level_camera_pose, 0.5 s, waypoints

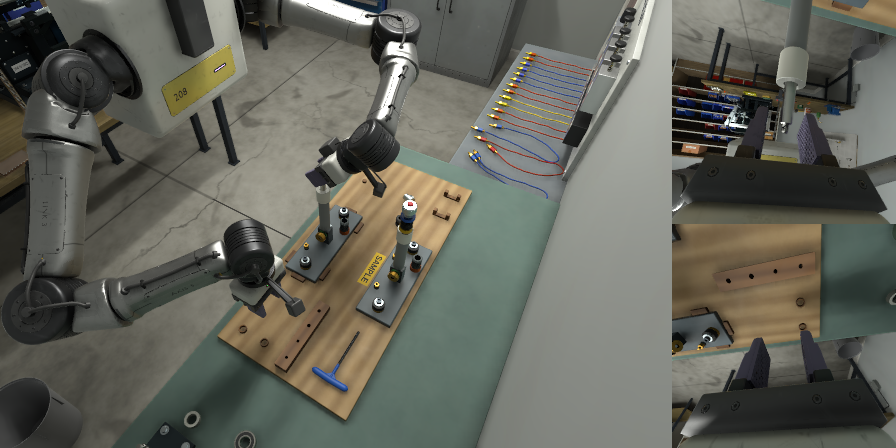R -150 705 391, 0 100 1, -52 1 -86, 40. L -41 599 644, -61 70 37, -52 0 -86, 39. Base. Camera 865, -1 77 64, 100 1 0
R462676348500600501448501414040 L490650411439570537448500414039 B500500500

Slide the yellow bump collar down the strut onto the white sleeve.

R462676348500600501449501414040 L495643424451582530448500414039
